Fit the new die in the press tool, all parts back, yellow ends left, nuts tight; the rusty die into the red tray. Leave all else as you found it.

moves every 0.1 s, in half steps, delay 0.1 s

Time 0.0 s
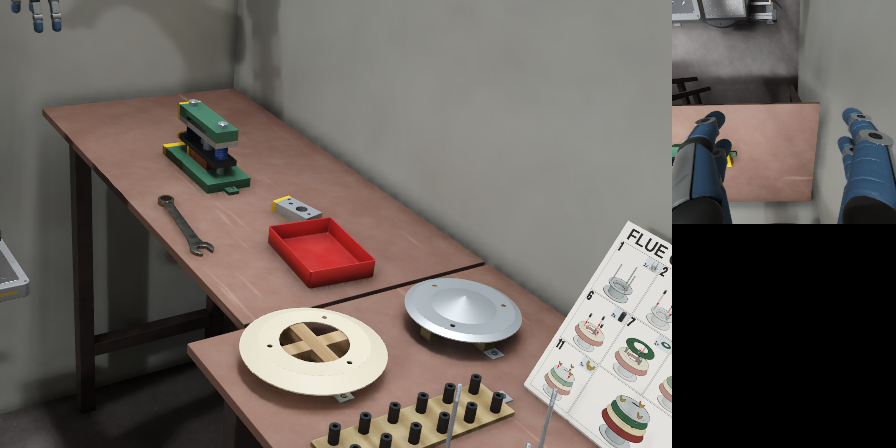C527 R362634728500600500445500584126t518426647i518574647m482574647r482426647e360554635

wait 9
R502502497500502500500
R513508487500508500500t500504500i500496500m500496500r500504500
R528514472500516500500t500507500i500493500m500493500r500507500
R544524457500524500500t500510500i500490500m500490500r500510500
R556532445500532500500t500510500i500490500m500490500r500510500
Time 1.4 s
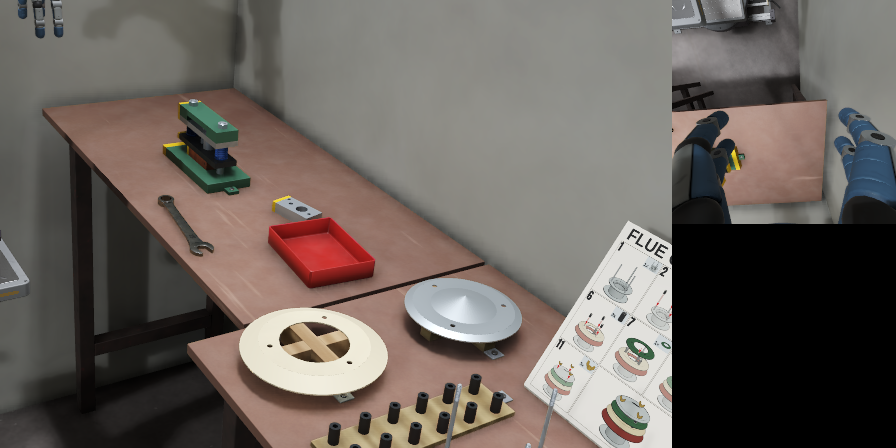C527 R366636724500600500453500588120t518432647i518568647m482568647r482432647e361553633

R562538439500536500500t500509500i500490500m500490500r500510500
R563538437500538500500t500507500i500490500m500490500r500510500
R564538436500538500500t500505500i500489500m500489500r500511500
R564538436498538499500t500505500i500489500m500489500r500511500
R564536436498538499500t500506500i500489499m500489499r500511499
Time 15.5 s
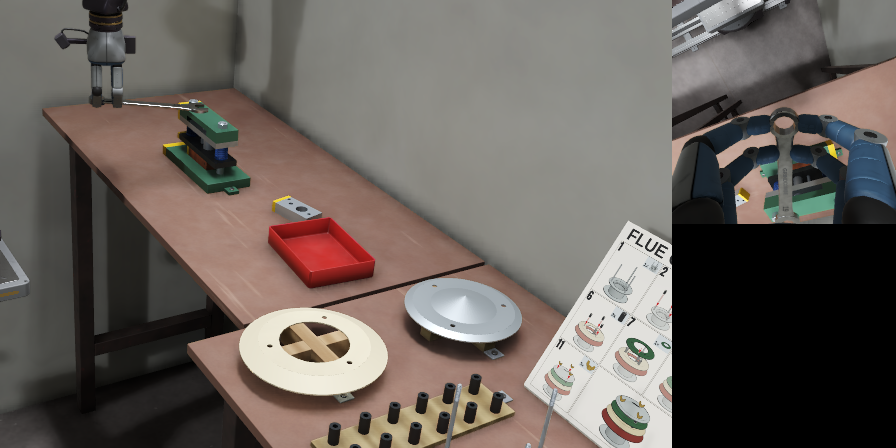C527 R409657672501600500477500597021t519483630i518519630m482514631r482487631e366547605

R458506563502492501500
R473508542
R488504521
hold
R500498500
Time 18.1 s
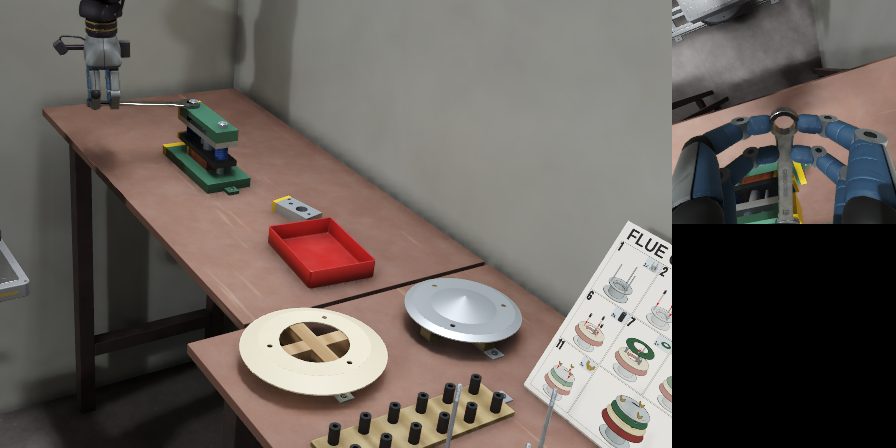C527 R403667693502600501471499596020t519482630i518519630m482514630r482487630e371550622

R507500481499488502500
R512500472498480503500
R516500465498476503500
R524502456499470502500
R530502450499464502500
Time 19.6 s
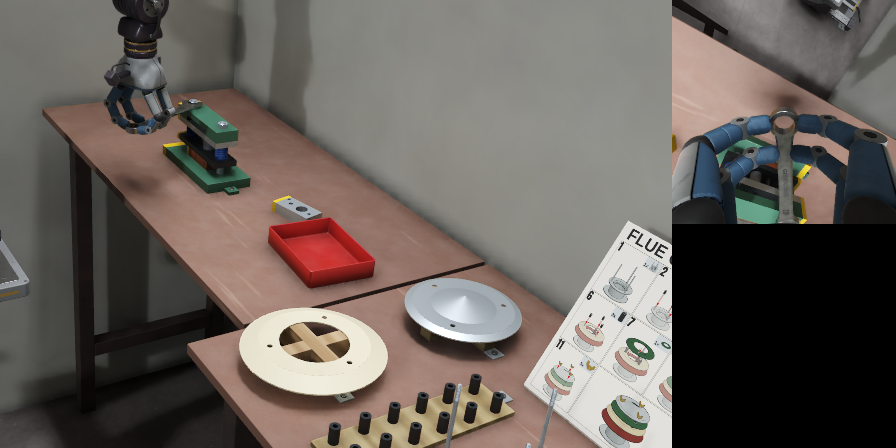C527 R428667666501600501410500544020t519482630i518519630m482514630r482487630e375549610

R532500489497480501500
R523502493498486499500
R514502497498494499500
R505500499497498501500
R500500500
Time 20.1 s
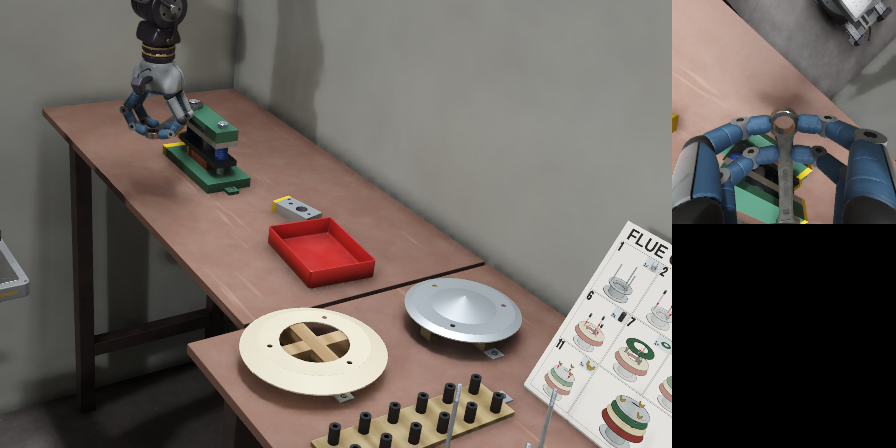C527 R435667663501600502404500527020t519482630i518519630m482514630r482487630e378549611

hold
hold
R495500501497506501500
R489500503497508501500
R491500492
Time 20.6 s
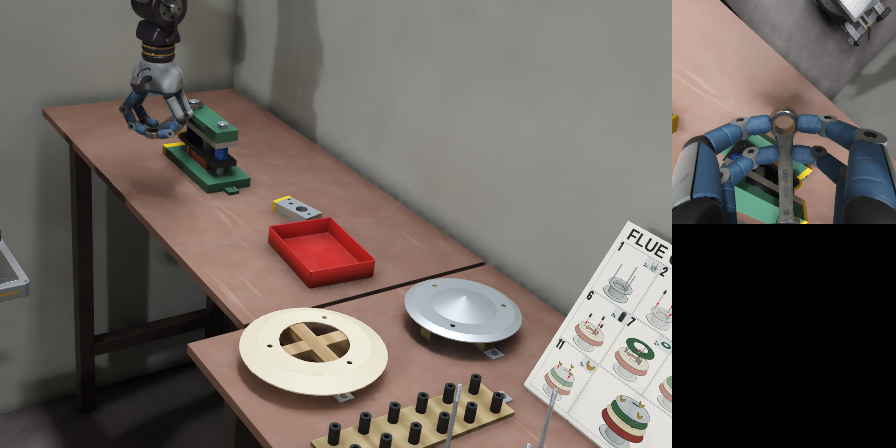C527 R434666664501600501404500529020t519482630i518519630m482514630r482487630e378549611

R496502479
R498498471499502502500
R498492471
R502468478497506501500
R503452488497514501500
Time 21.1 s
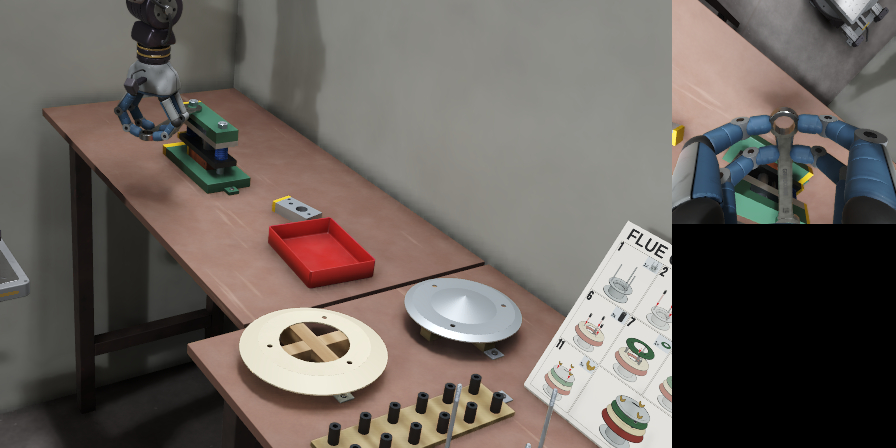C527 R433665658500600501405500531020t519483630i518519630m482514631r482487631e375548608

R504468493500530500500
R507500492500546500500
R508518491500554500500
R508522491500554500500
R507524492500554500500
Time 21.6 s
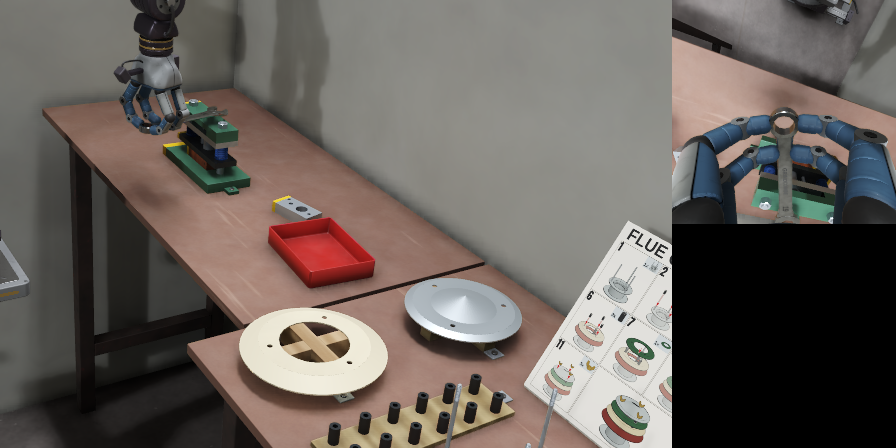C527 R435662655500600501423500564021t519482630i518519630m482514631r482487631e373548605

R507524492500554500500
R509526489500556500500m500472481r500521486
R510528487500560500500i500472476r500519488
R508528491499558502500r500521487
R510526492499556502500r500523485
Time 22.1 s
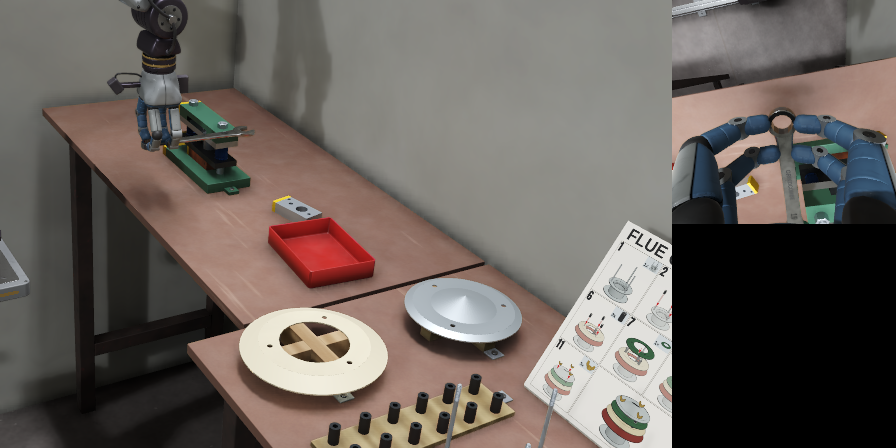C527 R437669653501600501464499593021t519480631i518518629m482515631r482488631e377548607

R510524492499556502500
R507524492498556499500
R507524492498556499500
R508524491500554500500
R508524491501554498500i500472478m500473479
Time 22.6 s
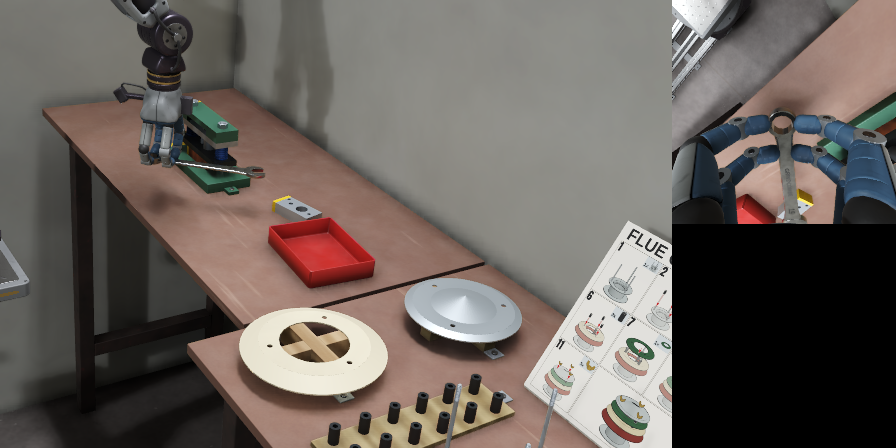C527 R440676651500600500516500599021t519480630i518517629m482515631r482488631e382550610

R507524492501554498500
R507524492498554499500
R508524491498554499500
R510524492501554498500
R510526492501554498500
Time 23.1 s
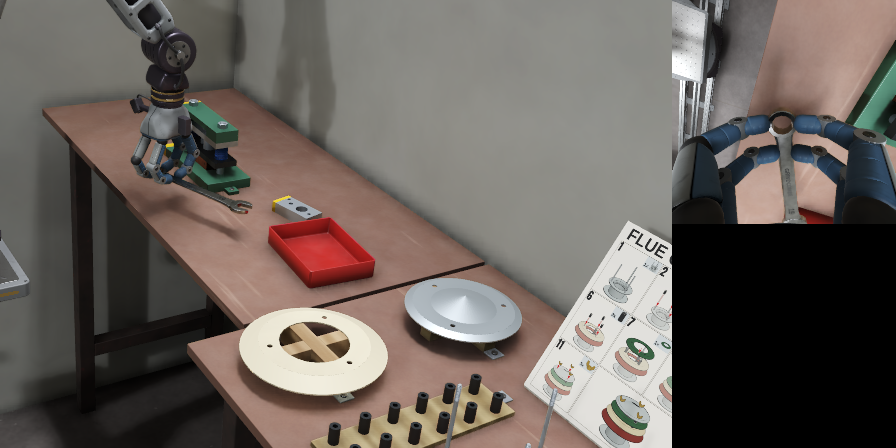C527 R442683648500600500563500578021t519480630i518517629m482515631r482487631e387552613

R507526492498552499500
R504524493498546499500
R505528496500532500500i501472479r501524483
R502528497500518500500
R501526498498508499500
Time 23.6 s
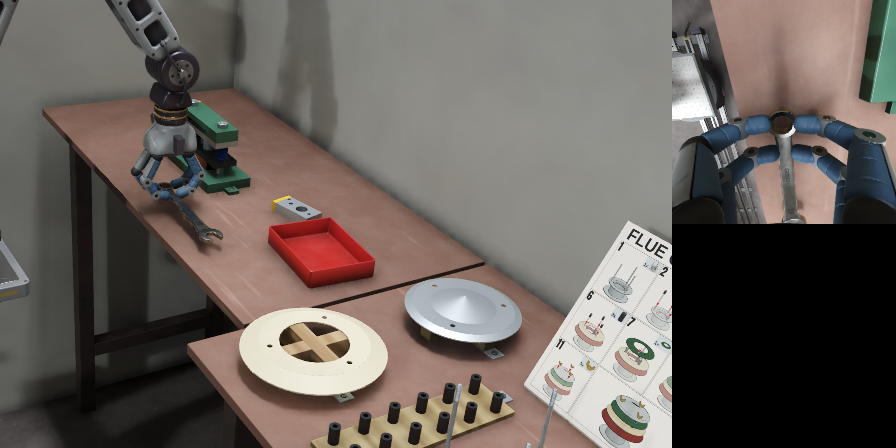C527 R444691647500600500588500547021t519480630i518517629m482515631r482487631e393554615

R501522498t500517489i500478486m500478485r500519488
R500522500500500500500t500506497i500491496m500492496r500508497
R498520499t500499500i500499500m500500501r500501500
R500510500i500501500m500501500r500500501
Rt500499499r500499500
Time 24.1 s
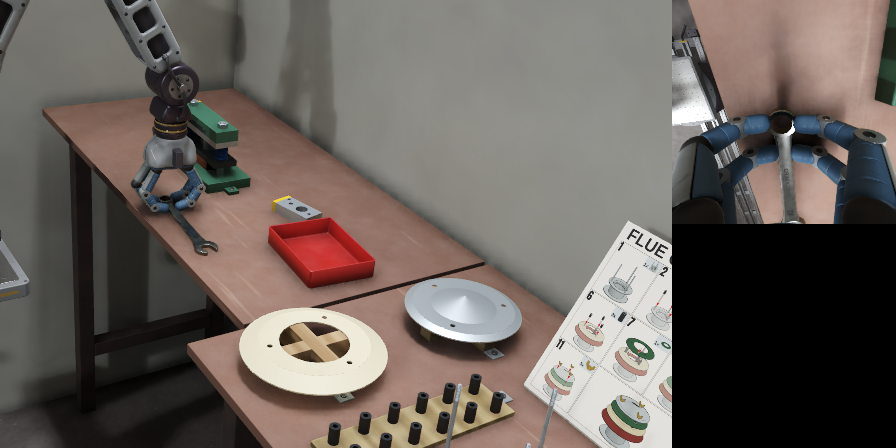C527 R444696647500600500589500545023t519479631i518517629m482515631r482486631e398556618

Ri500501500m500502500
R500504500t500498499i500503500m500504500r500497500
Rt500495500i500508501m500509500r500492500
Rt499493500i500511501m500511500r500486499
Rt499494501i500511501m500510500r500487499
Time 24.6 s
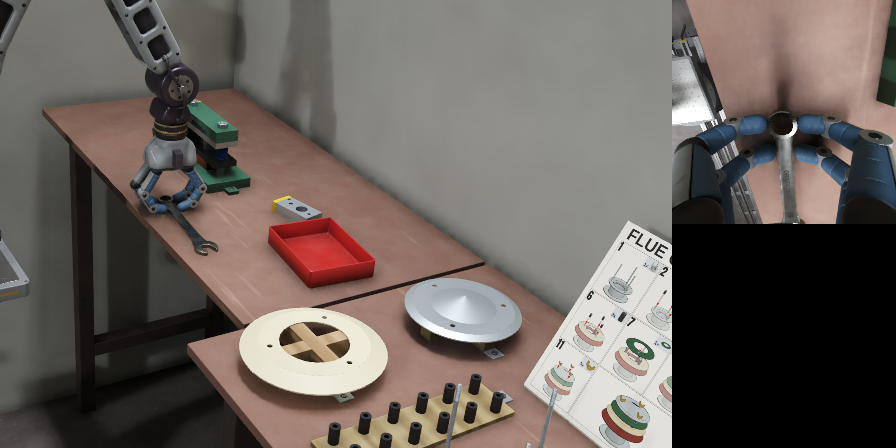C527 R444697647500600500589500545032t519475630i518523630m482521631r482481632e398557618

Rt500497500i500506500m500506499r500492499
R500496500i500502500r500497500
R500480500500504500500t500501500i500499500
R500460500500512500500i500498500
R502442504500542500500
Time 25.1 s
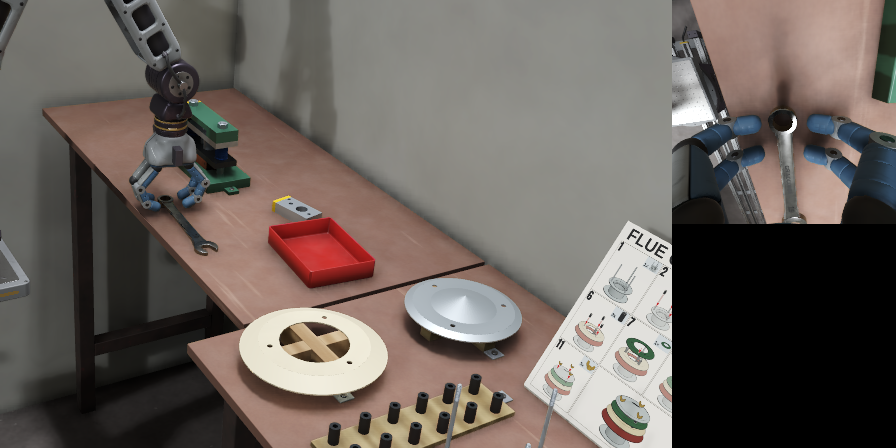C527 R443694647500600500590500543043t519471631i518530630m482529630r482471631e397556618

R504434505500572500500t500503500m500498500r500502500
R507432511500586500500t500505500i500496500m500495500r500505500
R509436520500592500500i500495500r500505500
R513444529500596500500t500503500m500495500r500505500
R518450536499596502500t500502500i500496500r500504500
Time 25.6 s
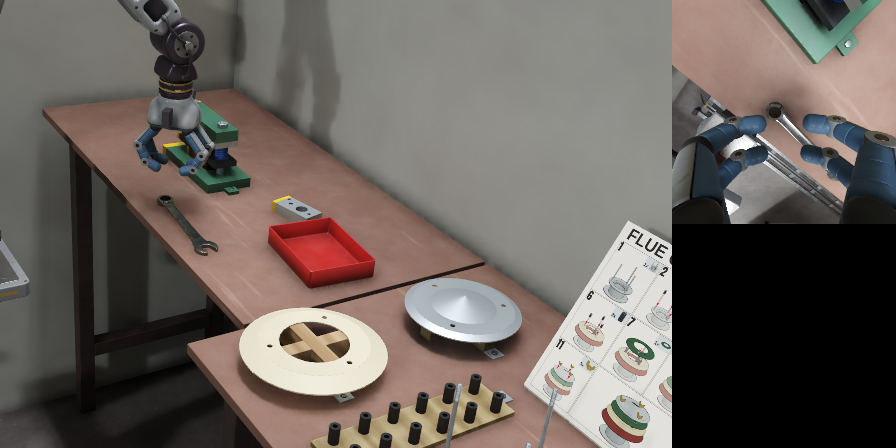C527 R445676650500600500596500473034t518476631i518526630m482525630r482475631e387551612

R522458546499596502500i500497500
R526462550500596500500t500500499i500496499m500496499r500504498
R527466556498594499500t500506497i500487495m500487495r500513494
R530470562500596500500t500501500i500500501m500500501r500499500
R533474566500596500500
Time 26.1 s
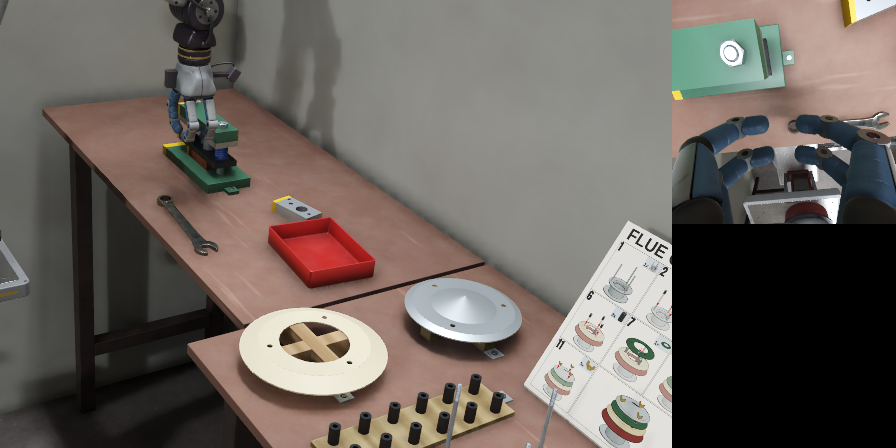C527 R452665663500600499538500408021t518480629i518517628m482516628r482484628e388552615

R531476565500594500500r500493503
R530478562500590500500i500503501m500503501
R529480557500582500500i500501500
R521494543500562500500
R512506526500538500500
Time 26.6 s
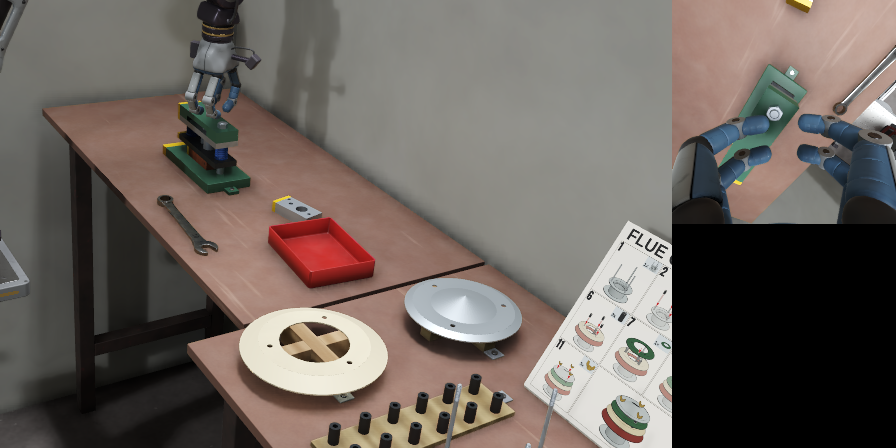C527 R460659680499600500458500409028t518478631i518522631m482521631r482478630e395557624

R505508512500518500500
hold
R500500500
R501500498501500498500
hold
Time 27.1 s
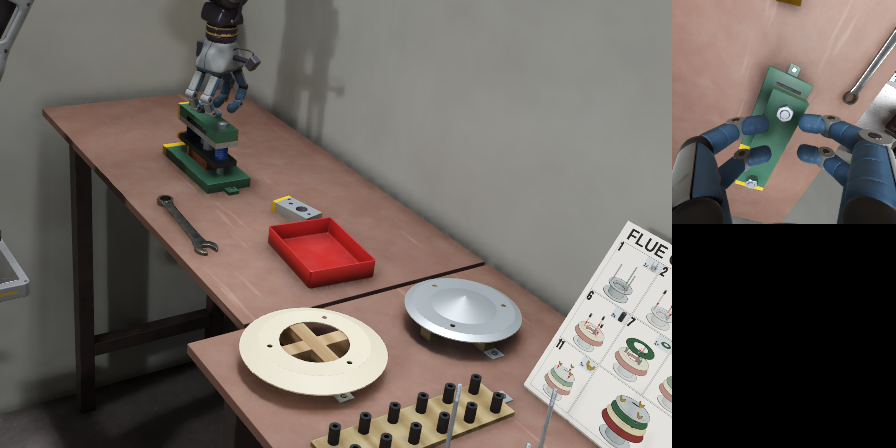C527 R461660682499600500447499415028t518478631i518522631m482522631r482478630e397558626

hold
R501502498500486500500
R498504496500468500500
R497506493500450500500
R496508491500438500500
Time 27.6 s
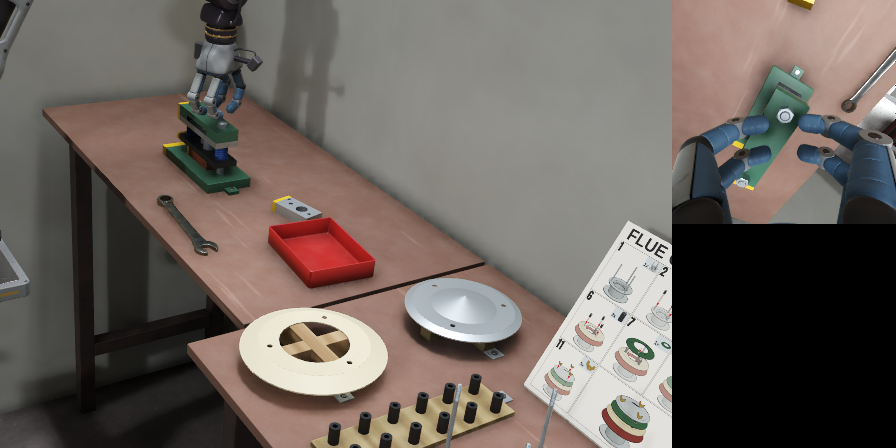C527 R461661682500600500457500410028t518478631i518522631m482522631r482478630e396558626

R497510489500436500500
R498510492500440500500
R499512495500456500500
R498516496500472500500t500502500i500498500m500498500r500501500
R499518497500486500500t500506500i500495500m500495500r500505500
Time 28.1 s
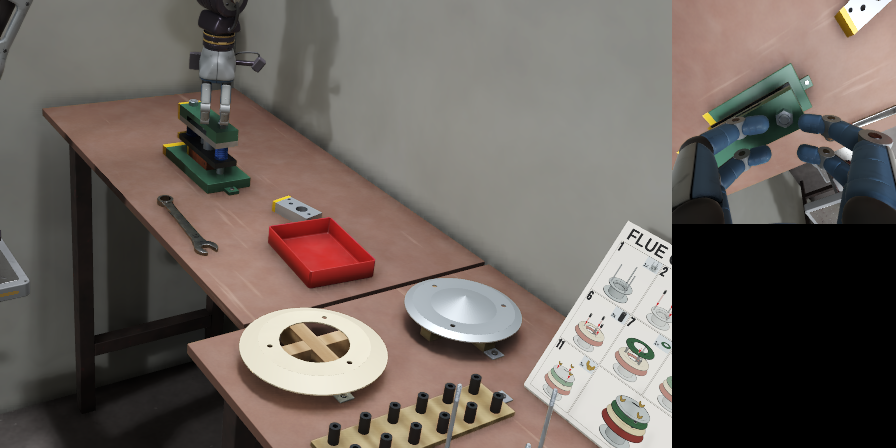C527 R460664680500600500511500401028t518478631i518522631m482522631r482478630e396558626

R500520500t500505500i500495500m500495500r500508500
Rt500504500i500495500m500495500r500505500
Rt500502500i500495500m500494500r500505500
R500500500t500502500i500499500r500504500
Rt500503500
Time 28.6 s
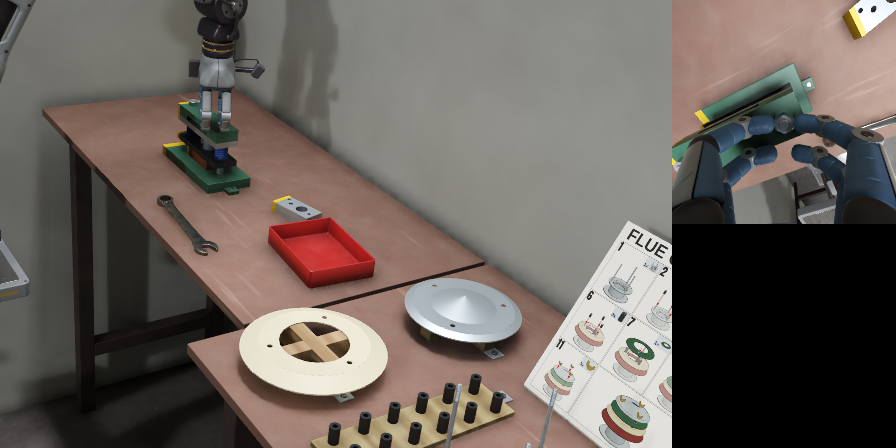C527 R460667679500600500515500401016t518484631i518516631m482514631r482485630e397559626

Rt500501498i500495497m500496497r500503498
R500500500500494500500t500506496i500486493m500489493r500510494
R501500498500482500500t500510493i500480488m500483489r500516490
R502500492500446500500t500511493i500479487m500485490r500515490
R504498486500410500500t500513493i500478488m500487493r500513493
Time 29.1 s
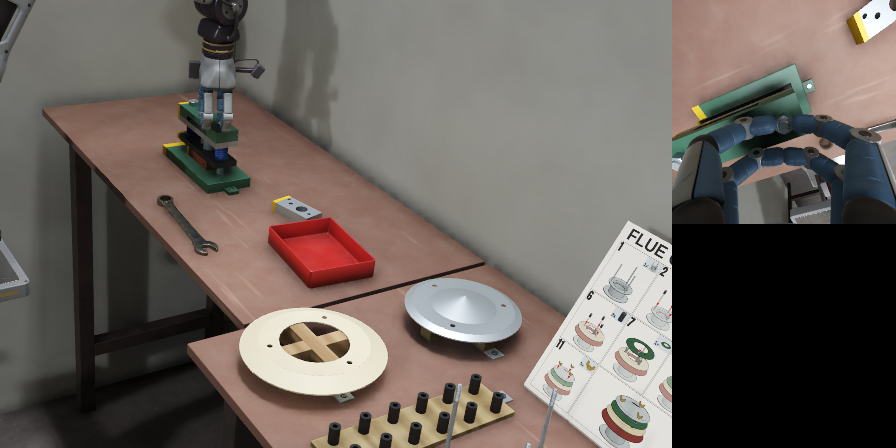C527 R460667679500600500526500403013t518486629i518515630m482505626r482493626e397559626

R508498486500392500500t500512494i500479489m500489494r500512494
R512500488500390500500t500511494i500481490m500490495r500510495
R513500489500390500500t500508495i500484491m500493496r500507496
R516500493500390500500t500506497i500488494m500496499r500504498
R518500497500390500500t500505498i500491496m500499500r500501500
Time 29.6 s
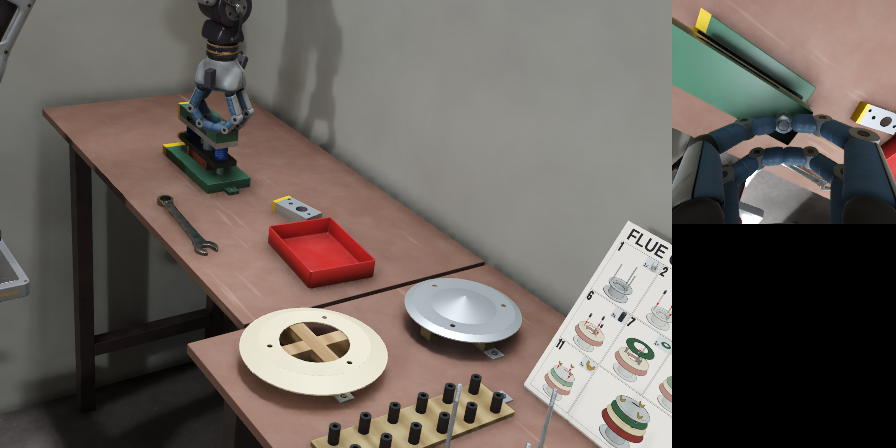C527 R463667676500600499592499460013t518486630i518514631m482505627r482494627e398559625

R519500500502390501500t500503499i500493497m500500501r500500501
R519500504500390500500i500494498m500502501r500499501
R517500507500390500500t500503499i500496498m500502501r500498501
R514502511500390500500t500503499m500502501
R513502513500390500500t500502499i500497499m500502501r500498501
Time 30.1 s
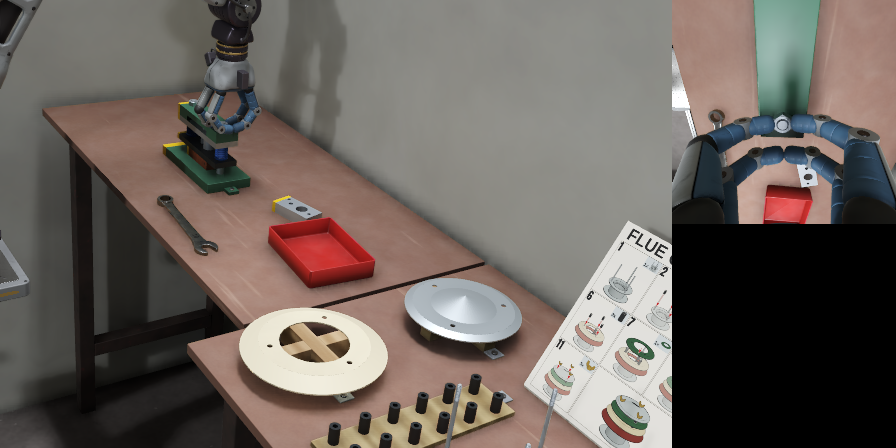C527 R467667677500600500574500567014t518484631i518514631m482507629r482492629e401560626

R510500515500390500500
R506500517500390500500t500504498i500495498m500499500r500500499
R502500520500388500500t500505497i500494497m500498499r500502499
R499502518502388501500i500493497m500497498r500503498
R494500518502390501500t500506497
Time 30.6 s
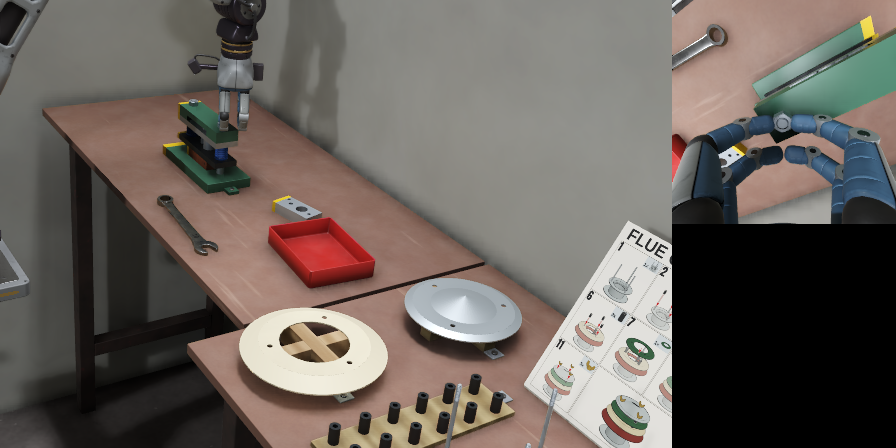C527 R469667681500600500479500598014t518484631i518514631m482507629r482491629e403562628

R493500517501390498500i500493497m500498499
R489500514501390498500
R487500511500390500500
R486500508500390500500t501504498
R483500506500390500500
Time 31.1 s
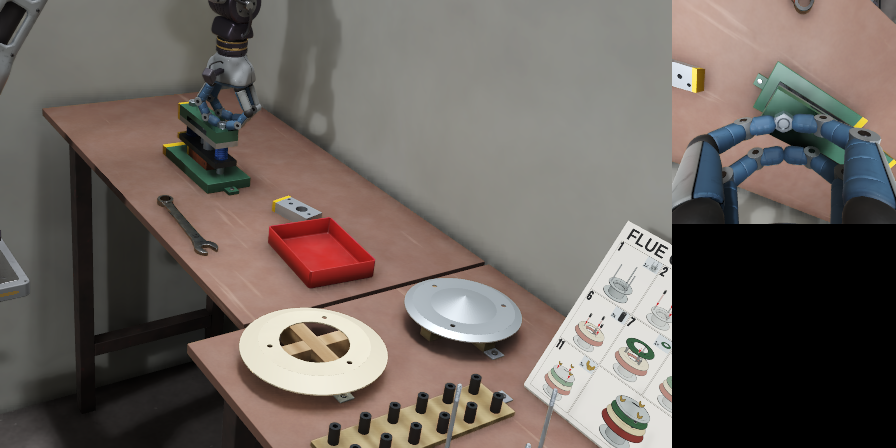C527 R466667684500600500405500531014t518485631i518515631m482506628r482492628e402562630

R483500501500390500500m500499500
R486500496500396500500t500503499i500495498m500500501r500500501
R490500497502430501500t500501499i500498499m500500499r500501500
R497500498502472501500t499500500i500499500m500500499r500500499
R502500501500508500500t500499500i500501500m500501499r500499499
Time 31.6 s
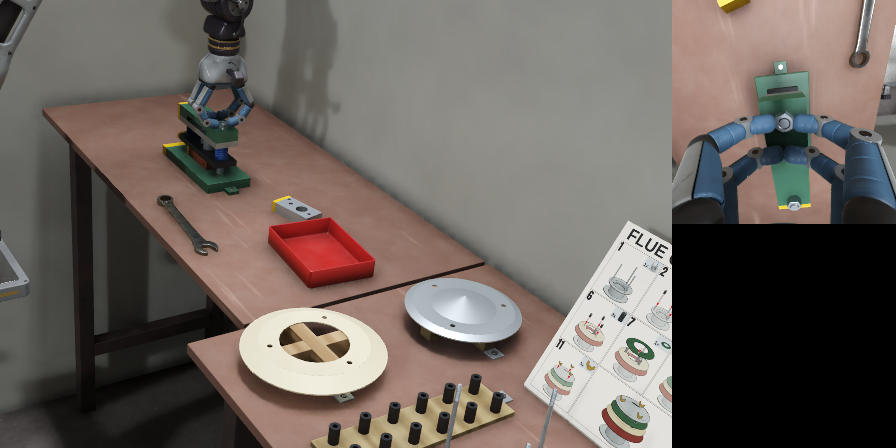C527 R462667684499600501413500452015t519485631i518516631m482507628r482492629e399561629

R505500503500532500500t500499500m500501500
R511502504500566500500t500498499m500502500r500498500
R516500505500598500500t500496499i500503499m500503500r500496500
R518500501498610499500t500494500i500506499m500509501r500491501
R516500496498612499500t500494501i500508499m500512502r500489502
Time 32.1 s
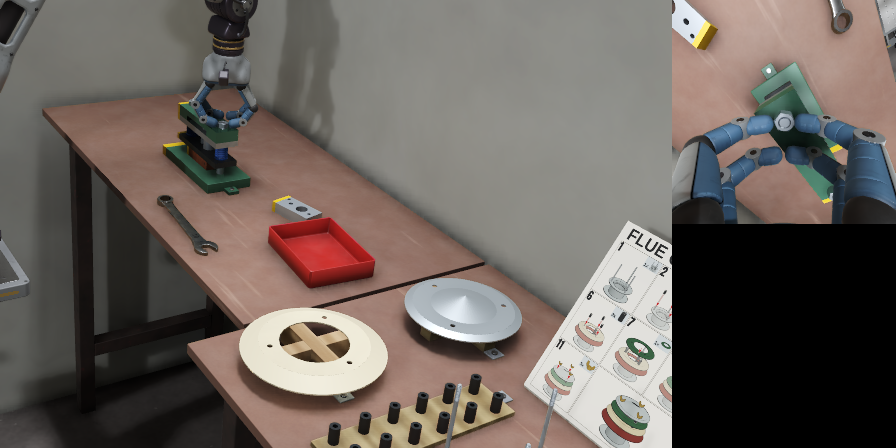C527 R465667685500600501400500507022t519481630i518519631m482509628r482489628e401561630

R516502493500612500500t500497500i500505499m500511502r500491502
R513500489500612500500i500501500
R513500487500612500500i500498500r500497501
R509500485500612500500
R506500482500612500500i500498500
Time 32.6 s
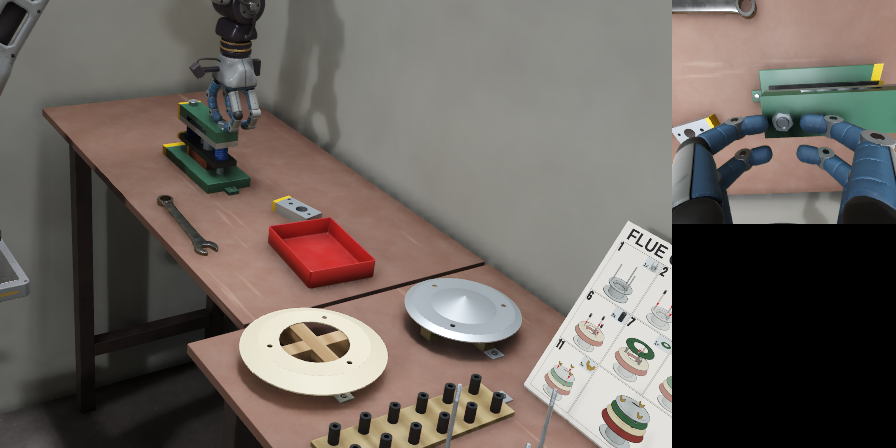C527 R469667682501600500457500590030t519477630i518523631m482521630r482479630e403562629

R501500482500612500500
R497500482500612500500
R493500484500612500500
R490500485500612500500
R488500486500612500500
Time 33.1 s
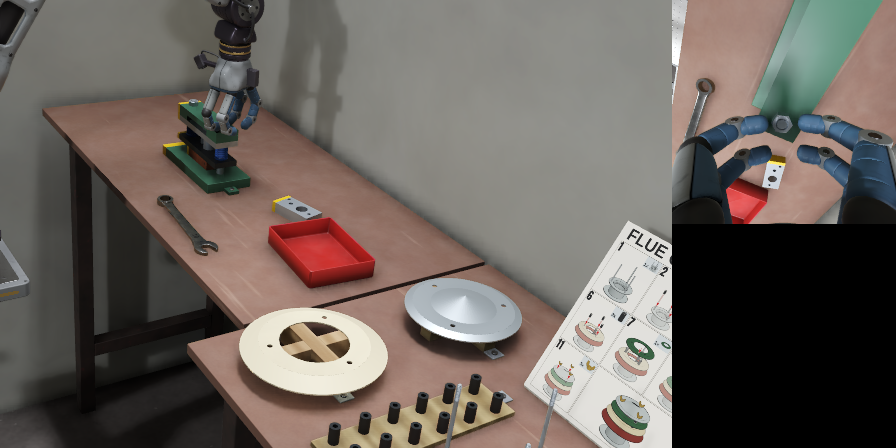C527 R468667678501600500558500582029t519477630i518522631m482521630r482478630e402561627

R486500489499612502500
R482500494499612502500
R482500499500612500500
R481500500500612500500
R484500504500612500500
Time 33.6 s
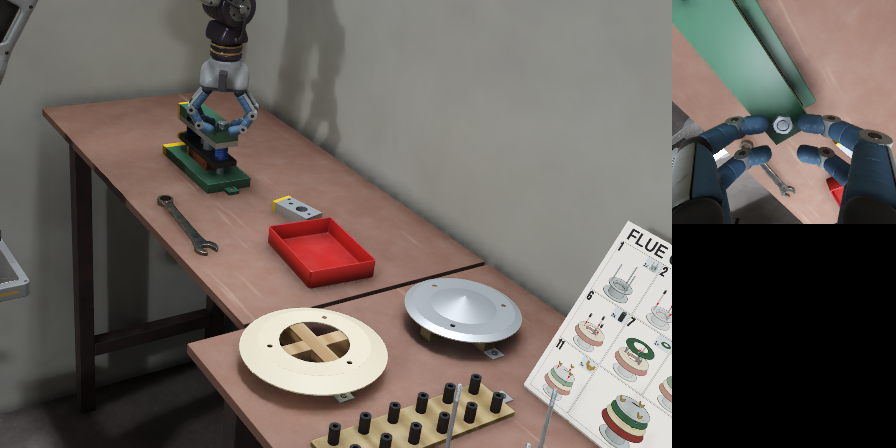C527 R464667675500600500600500500029t519477630i518522631m482521630r482478630e399559625

R483500509500612500500t500502500i500498500m500499500r500502500
R486500512499612502500t500505500i500495500m500496500r500505500
R489500514499614502500t500509500
R494502515498614499500t500504500i500495500m500496500r500505500
R496502514498604499500t500502500i500498500m500496500r500505500
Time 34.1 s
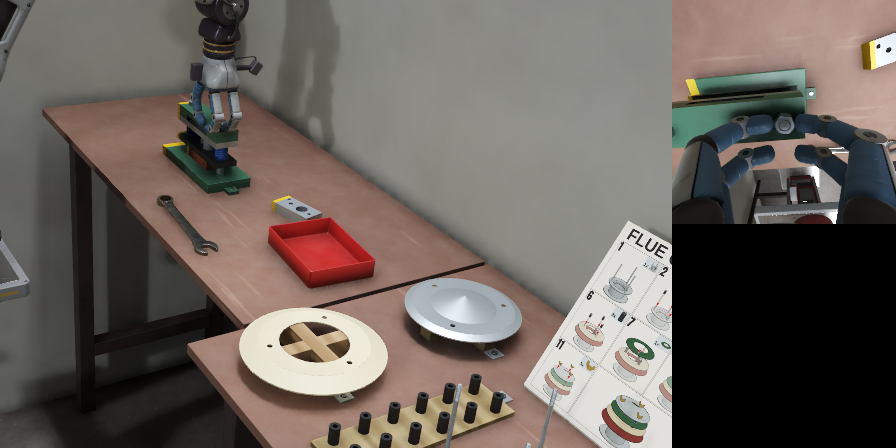C527 R460667678499600500548500412020t519482630i518518631m482519630r482482630e397558626

R498500511500564500500t500497500i500500499m500496500r500505500
R500500504500524500500m500496500
R502500501500504500500t500501499i500495498m500497499r500503498
Rt500509496i500486494m500490494r500510494
R500498500t500514493i500479489m500484490r500516489
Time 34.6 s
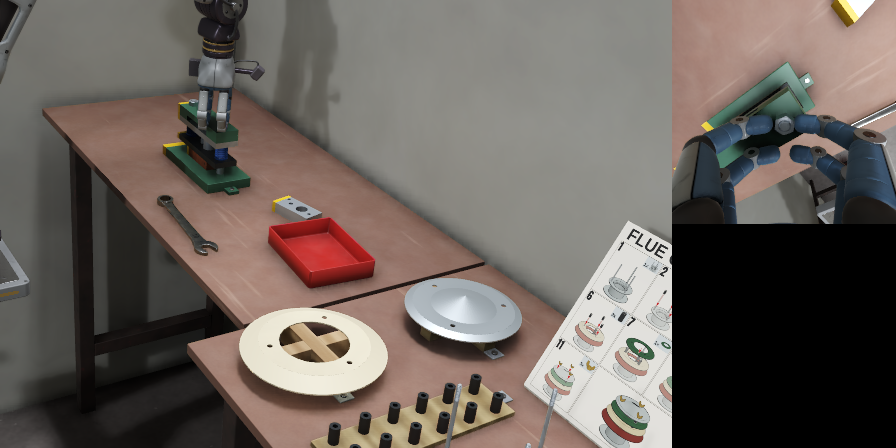C527 R460667680499600500500500400018t519483630i518517630m482513630r482488629e398559627

Ri500480488m500485490r500515490
R500498500500496500500t500513494i500478488m500488494r500512494
R500500500500490500500t500513493
R500500496500464500500
R502500489500424500500t499511494i500480489m500490494r500510494
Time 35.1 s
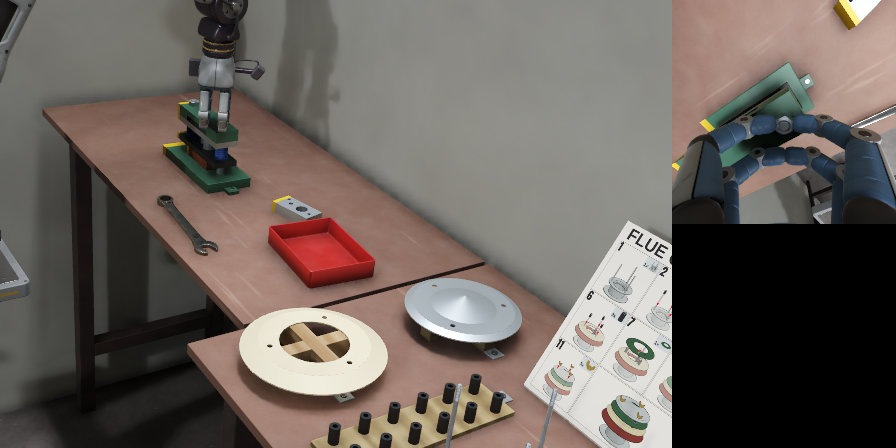C527 R460667680499600500506500400013t519486630i518515631m482507627r482494627e397559627

R505500484500396500500t499508495i500484491m500493496r500507496
R507500483500388500500t500506497i500487494m500496498r500504498
R511500486500386500500t500504497i500490495m500499499r500501499
R513500489500386500500t500503498i500492496m500501500r500499500
R516500493500386500500i500493497m500502501r500499501
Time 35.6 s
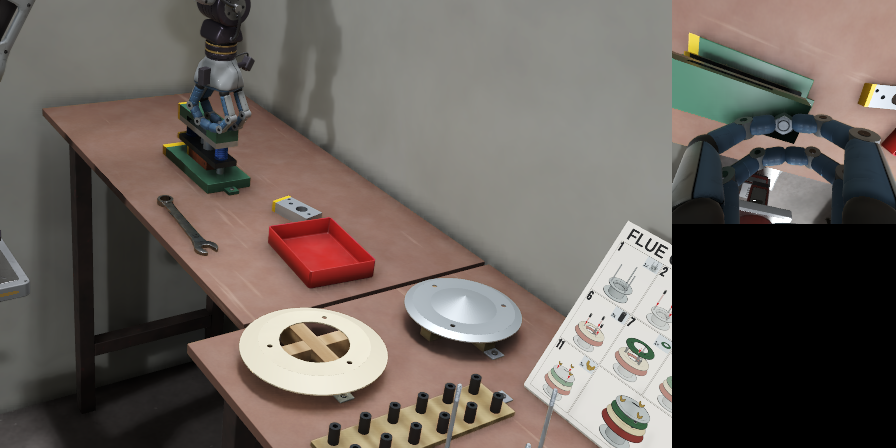C527 R462667676500600500586500450014t518485630i518515631m482507627r482494627e398558625

R518500497500386500500m500501501
R518500501500386500500t500505497i500491495m500498499r500502499
R519500504500386500500t500506497
R517500507500386500500
R514500511502386501500m500498499
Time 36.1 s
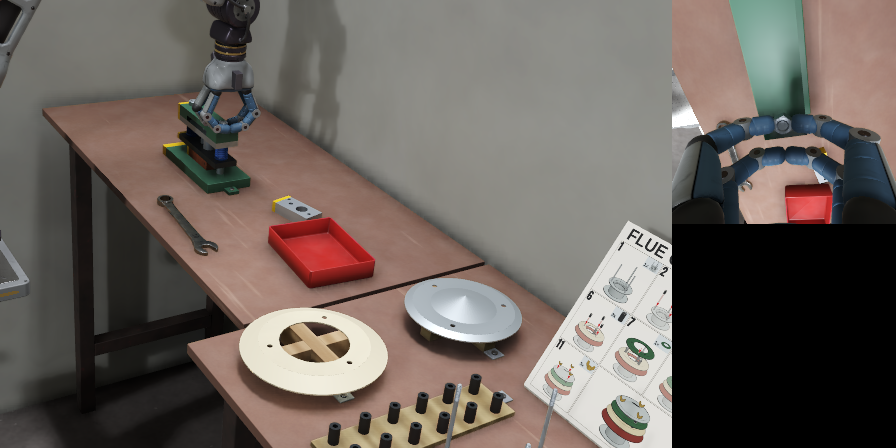C527 R467667676500600499585500552014t518485630i518514631m482508628r482494628e400560626

R512500514502388501500r500502499
R511500516500388500500
R508500518501386498500
R502500520503386499500
R498500520500386500500
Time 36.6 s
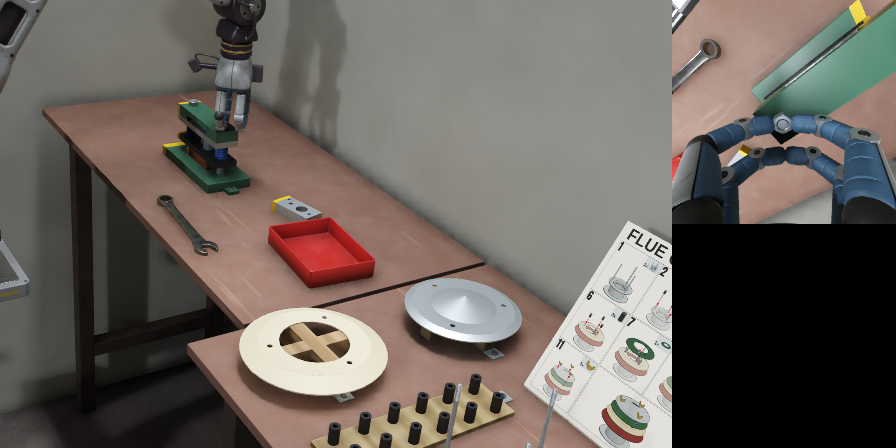C527 R469667680501600500495500600014t518485630i518514630m482508628r482494628e403562628

R496500519500386500500
R493500517502386501500
R489500514502388501500
R487500511501388498500
R483500509501386498500
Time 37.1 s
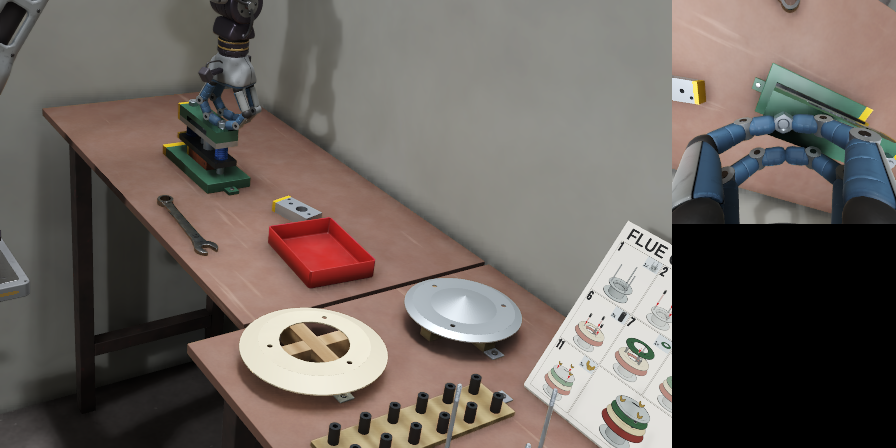C527 R466667684500600500410500544014t518485630i518515630m482508628r482494628e402562630

R484500504500386500500i499489495m500498499
R484500500500386500500i499489495
R488500497500410500500t500502499i500494498m500499500
R494500499500452500500t500499500i500499500m500500501r500501500
R499500502502490501500i500501500m500501500r500499500
